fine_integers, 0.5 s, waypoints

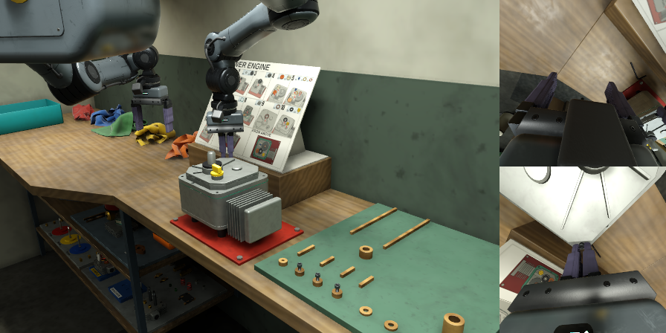R 512 -42 145, -1 0 -100, -38 92 0, 9. L 590 230 193, 0 0 -100, 0 -100 0, 94. Base. Camera -512 -499 521, 88 34 -34, 34 -94 -4
51235,-4204,14476,6120,-30718,-29,873,59015,22956,19251,31415,-5,-9,9400,0,0,0

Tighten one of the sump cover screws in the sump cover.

51254,-4836,14476,-3928,-31074,-87,2454,58994,22944,19191,31414,-10,-3,9400,-16,-10,-1
